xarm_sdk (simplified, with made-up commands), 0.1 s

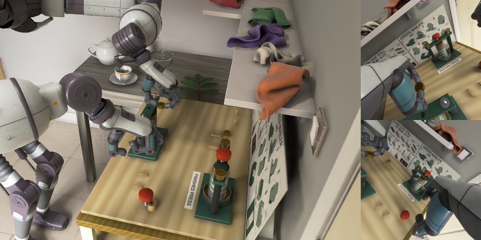R 687 -276 231, 2 1 -100, 93 37 2, 29, tips 24 24 134, 25 92 135, 8 54 93. L 678 6 212, 2 0 -100, -100 -1 -2, 11, tips 24 -35 133, 26 -78 135, 9 -56 79. Base. Camera 936 -907 841, -16 80 -58, 97 24 6
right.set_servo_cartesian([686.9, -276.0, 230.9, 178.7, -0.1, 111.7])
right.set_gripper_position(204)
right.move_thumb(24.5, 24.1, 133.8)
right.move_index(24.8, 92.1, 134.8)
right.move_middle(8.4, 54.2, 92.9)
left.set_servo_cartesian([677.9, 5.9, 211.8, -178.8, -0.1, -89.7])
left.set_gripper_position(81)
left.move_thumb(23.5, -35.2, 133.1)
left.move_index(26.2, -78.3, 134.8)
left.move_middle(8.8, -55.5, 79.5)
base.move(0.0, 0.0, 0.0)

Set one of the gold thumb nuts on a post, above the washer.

right.set_servo_cartesian([686.9, -275.9, 230.6, 178.7, -0.2, 111.6])
right.move_thumb(24.4, 24.2, 133.9)
right.move_index(24.8, 92.1, 134.7)
right.move_middle(8.4, 54.2, 93.0)
left.set_servo_cartesian([651.4, -15.6, 226.8, -179.2, 0.5, -81.2])
left.set_gripper_position(0)
left.move_thumb(25.3, -45.4, 129.6)
left.move_index(27.6, -69.0, 131.3)
left.move_middle(8.8, -55.6, 79.4)
base.move(-0.1, 0.1, 0.0)
